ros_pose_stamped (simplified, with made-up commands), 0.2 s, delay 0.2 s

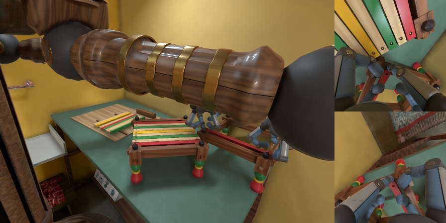R 499 -728 155, 8 -3 -100, -13 99 -4, 14, tips 0 1 178, 34 0 132, 0 34 132, -34 0 132. L 566 -429 155, 17 -2 -98, 53 85 7, 15, tips 0 0 179, 34 0 132, 0 -34 132, -34 0 132. Base. Camera -152 -632 517, 81 47 -37, 51 -86 3
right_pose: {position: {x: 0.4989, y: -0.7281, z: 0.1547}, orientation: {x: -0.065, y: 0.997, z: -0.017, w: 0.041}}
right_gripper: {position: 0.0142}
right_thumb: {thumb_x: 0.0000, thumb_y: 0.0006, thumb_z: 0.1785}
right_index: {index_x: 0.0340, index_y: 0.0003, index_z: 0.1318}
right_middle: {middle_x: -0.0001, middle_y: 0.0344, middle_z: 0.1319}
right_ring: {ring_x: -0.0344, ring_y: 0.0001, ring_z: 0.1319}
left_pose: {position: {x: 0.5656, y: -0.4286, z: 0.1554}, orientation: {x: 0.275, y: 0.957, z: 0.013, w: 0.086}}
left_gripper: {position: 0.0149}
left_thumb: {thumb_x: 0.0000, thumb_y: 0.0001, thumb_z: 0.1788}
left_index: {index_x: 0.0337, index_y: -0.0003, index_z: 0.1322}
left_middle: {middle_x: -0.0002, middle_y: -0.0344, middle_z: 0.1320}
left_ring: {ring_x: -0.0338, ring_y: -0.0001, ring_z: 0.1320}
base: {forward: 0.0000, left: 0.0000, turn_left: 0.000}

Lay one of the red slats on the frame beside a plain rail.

right_pose: {position: {x: 0.4964, y: -0.7423, z: 0.1510}, orientation: {x: -0.067, y: 0.997, z: -0.013, w: 0.042}}
right_gripper: {position: 0.0021}
right_thumb: {thumb_x: 0.0000, thumb_y: 0.0126, thumb_z: 0.1715}
right_index: {index_x: 0.0341, index_y: 0.0003, index_z: 0.1318}
right_middle: {middle_x: -0.0001, middle_y: 0.0342, middle_z: 0.1318}
right_ring: {ring_x: -0.0345, ring_y: 0.0001, ring_z: 0.1318}
left_pose: {position: {x: 0.5677, y: -0.4145, z: 0.1529}, orientation: {x: 0.277, y: 0.957, z: 0.009, w: 0.086}}
left_gripper: {position: 0.0019}
left_thumb: {thumb_x: 0.0000, thumb_y: -0.0130, thumb_z: 0.1702}
left_index: {index_x: 0.0340, index_y: -0.0004, index_z: 0.1327}
left_middle: {middle_x: -0.0001, middle_y: -0.0347, middle_z: 0.1318}
left_ring: {ring_x: -0.0340, ring_y: -0.0002, ring_z: 0.1319}
base: {forward: 0.0000, left: 0.0002, turn_left: 0.000}
